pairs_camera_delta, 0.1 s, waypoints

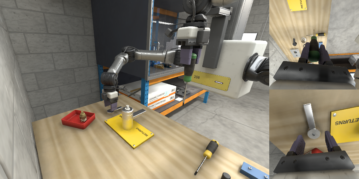R -146 101 773, -2 93 36, 66 28 -70, 62. L 193 -103 446, 0 94 35, 90 -16 42, 28. Base. Camera 426, 2 -93 -36

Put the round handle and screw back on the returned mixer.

R: position x=-1 y=+36 z=+13 rotation rx=+0.0 ry=+0.2 rz=-0.1 | L: position x=+0 y=+0 z=+0 grip=-28 | base forward=+0 left=+0 turn_left=+0.0
